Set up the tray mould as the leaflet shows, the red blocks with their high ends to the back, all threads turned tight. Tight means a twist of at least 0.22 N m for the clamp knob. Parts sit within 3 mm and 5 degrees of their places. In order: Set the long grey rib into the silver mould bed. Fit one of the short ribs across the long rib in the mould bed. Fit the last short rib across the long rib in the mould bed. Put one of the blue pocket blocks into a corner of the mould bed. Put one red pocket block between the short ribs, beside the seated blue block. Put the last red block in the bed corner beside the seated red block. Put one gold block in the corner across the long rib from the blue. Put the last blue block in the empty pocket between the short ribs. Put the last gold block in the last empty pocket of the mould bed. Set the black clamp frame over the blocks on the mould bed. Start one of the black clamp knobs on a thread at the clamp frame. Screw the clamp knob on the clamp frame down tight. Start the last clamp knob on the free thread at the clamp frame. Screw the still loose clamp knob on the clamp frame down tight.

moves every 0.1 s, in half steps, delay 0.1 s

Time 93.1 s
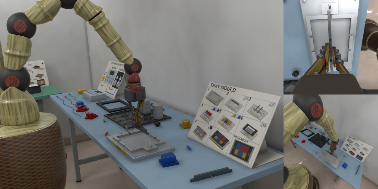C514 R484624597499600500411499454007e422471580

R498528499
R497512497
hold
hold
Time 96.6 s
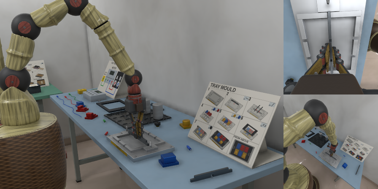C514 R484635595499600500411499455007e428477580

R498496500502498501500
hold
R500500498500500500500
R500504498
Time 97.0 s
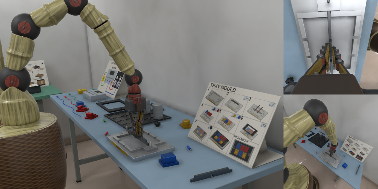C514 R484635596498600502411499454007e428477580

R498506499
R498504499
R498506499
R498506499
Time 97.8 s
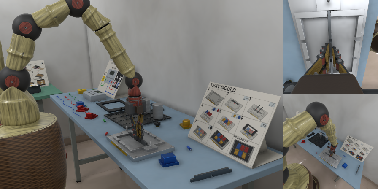C514 R484638596499600501411500454007e430479581

R498496499
hold
hold
hold
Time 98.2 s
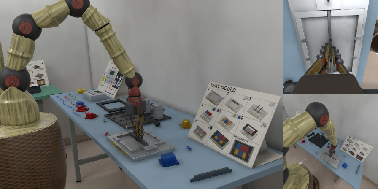C514 R484638596499600501411499454007e430479581

hold
hold
R498498499502500500515
hold
hold
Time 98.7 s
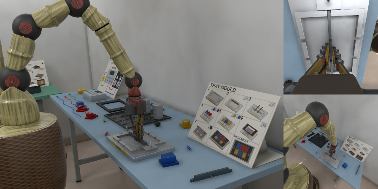C514 R484638596500600501411500454007e430479581

hold
hold
hold
hold
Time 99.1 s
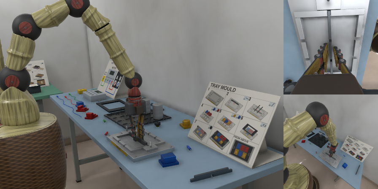C514 R484638596499600501411500454021e430479580

hold
hold
hold
R500478498
R500456498500500500508
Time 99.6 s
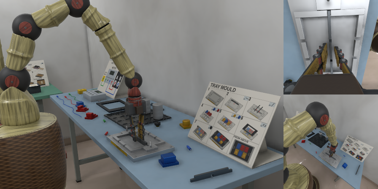C514 R483638596499600502411500454022e430479580

R504428493
R508416482500498500500
R527416458500490500500
R543428432499478502500
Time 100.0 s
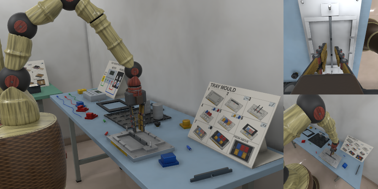C514 R485624593500600502412501453027e423472578

R561446411499464502500
R569464397498452500500
R574480389498446500500
R573488387498442500500
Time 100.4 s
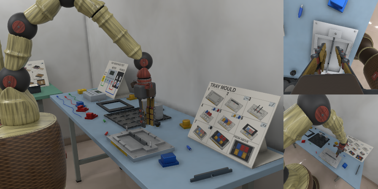C514 R498614575499600502428500431030e424469569

R572494390498442499500
R572498390500442498500
R572498392498442499500
R572498392498442499500
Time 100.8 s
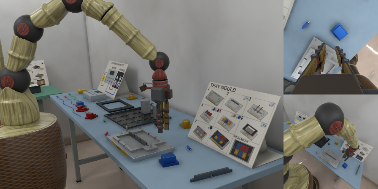C514 R514614552498600502462501407030e433475558

R572498392497442497500
R572500392497442497500
R570504392497442497500
R569512395500446498500
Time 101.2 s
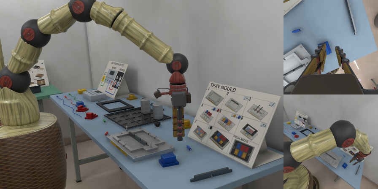C514 R530614529498600501503501400030e442485547

R563522404500456498500
R556532416498468499500
R541540441497482497500
R527544460497492497500
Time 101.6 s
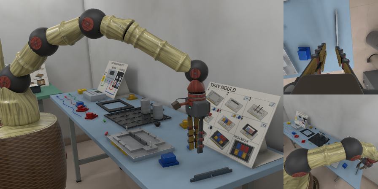C514 R543620510498600501532502405030e452501536

R512536483
R502526493
R498512500
R497502503500500498500
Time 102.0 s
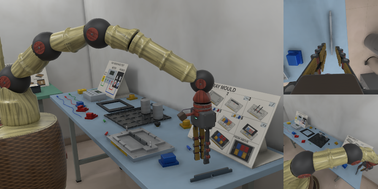C514 R546628506498600500534501406030e456510533

R499494502
hold
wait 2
R497496503
R495496503
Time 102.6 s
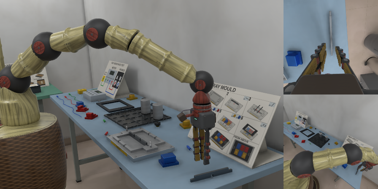C514 R546628506499600500534501406030e456510533

hold
hold
hold
R498510500
R500524500
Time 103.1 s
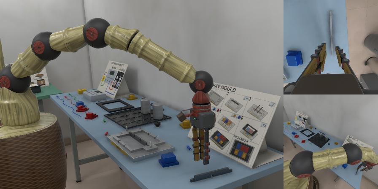C514 R546628506499600500534501406030e456510533

R500540498
R501544498
R498546499
R498540500
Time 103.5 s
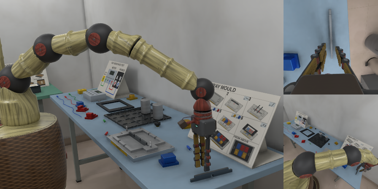C514 R546636506499600500534501406030e458515532

R496530501
R497518503
hold
R498500500
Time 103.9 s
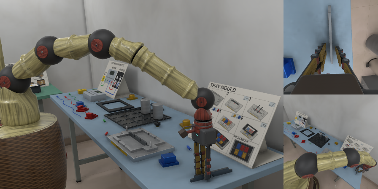C514 R546643506499600500534501406030e459520532

R498496500
R496496501500502500470
hold
hold
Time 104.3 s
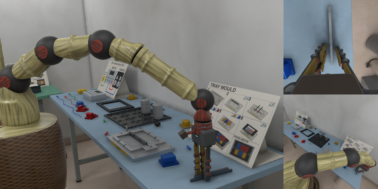C514 R546644506499600500533501406030e459520532

hold
R498496500
hold
hold
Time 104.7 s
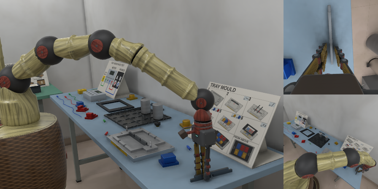C514 R546644506499600500533501406021e459520532

hold
hold
hold
hold
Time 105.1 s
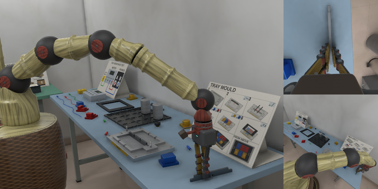C514 R546644506499600500533501406008e459520532

hold
hold
hold
R496476501
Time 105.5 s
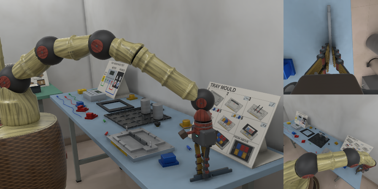C514 R546644506499600500533501406007e459520532

R497452503
R494420508
R484400518
R468394539
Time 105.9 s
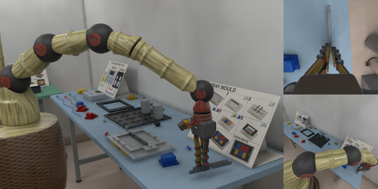C514 R546634507499600500533500406007e457514533

R451402561
R436424582500498502500
R425444597500496502500
R418466604502494501500
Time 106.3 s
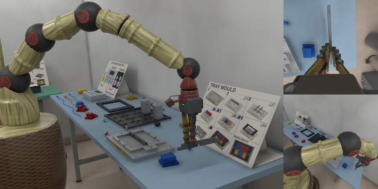C514 R535616520500600500534500406007e448494540

R417480605502494501500
R417490605502494501500
R417494607500494502500
R416494609500494502500
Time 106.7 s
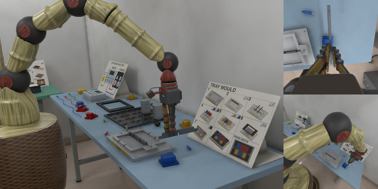C514 R519613541500600500538500407007e437480551

R416494609502494501500
R415496607502494500500
R415496605502494500500
R415498607502494501500
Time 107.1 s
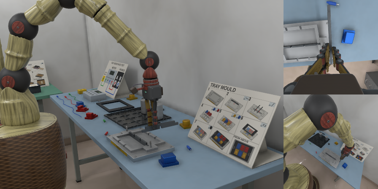C514 R501613563500600500542500409007e426471561

R415500607502494501500
R417508607502494501500
R418516604
R426532592502498501500
